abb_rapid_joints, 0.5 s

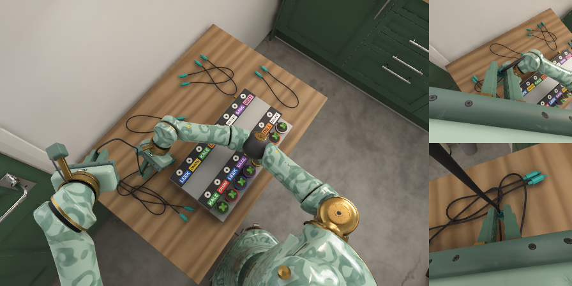R joints 86 18 -64 58 -102 83 -78, 661 -27 62, 6 71 -70, 100 -9 -1, 12. L joints 129 12 -75 51 -107 91 -27, 668 17 408, 48 -52 -71, -72 -69 2, 12. Torso joints 227. Base. Camera 373 21 1030, 15 -29 -95, -80 -59 5
T_ROB_R: MoveAbsJ [86.3,18.2,-63.8,58.0,-102.3,82.9,-78.5], vmax, fine, tool0;
T_ROB_R: g_MoveTo 12.5;
T_ROB_L: MoveAbsJ [129.4,11.9,-74.5,51.5,-107.0,91.4,-27.0], vmax, fine, tool0;
T_ROB_L: g_MoveTo 12.0;
Set_torso [227.2];
Set_base [0.0,0.0,0.0];

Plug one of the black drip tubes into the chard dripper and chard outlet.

T_ROB_R: MoveAbsJ [90.0,29.2,-61.2,69.8,-101.9,90.0,-75.0], vmax, fine, tool0;
T_ROB_R: g_MoveTo 0.1;
T_ROB_L: MoveAbsJ [126.6,31.4,-71.9,83.1,-107.2,91.8,-15.4], vmax, fine, tool0;
T_ROB_L: g_MoveTo 0.0;
Set_torso [224.8];
